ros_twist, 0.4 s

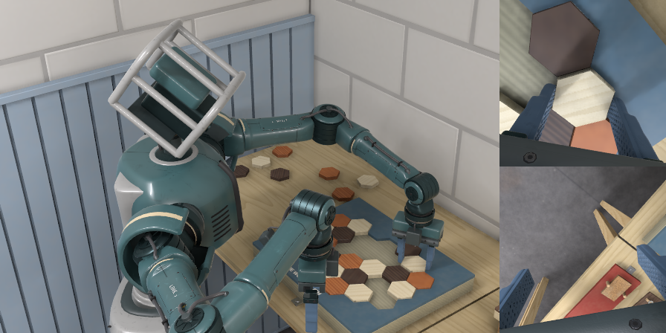R 330 -252 264, 0 0 -100, 0 100 0, 110. L 560 148 64, 0 1 -100, 94 -34 0, 57. Base. Camera 373 -1259 1153, -13 85 -51, 99 12 -4

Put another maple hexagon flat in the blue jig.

right_twist: {linear: {x: 0.000, y: 0.000, z: 0.000}, angular: {x: 0.00, y: 0.00, z: 0.00}}
right_gripper: {position: 0.110}
left_twist: {linear: {x: 0.000, y: 0.001, z: -0.007}, angular: {x: 0.00, y: 0.00, z: 0.00}}
left_gripper: {position: 0.072}
cmd_vel: {linear: {x: 0.000, y: 0.000}, angular: {z: 0.000}}
